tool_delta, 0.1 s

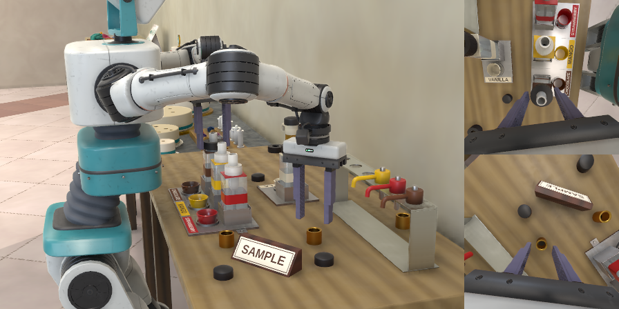R 166 480 1289, 0 100 0, -85 0 53, 56. L -62 401 1660, 0 100 0, -91 0 -41, 66. Base. Camera 1364, -1 25 97, 100 3 0

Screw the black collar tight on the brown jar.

L500500500500500472500 B500500500
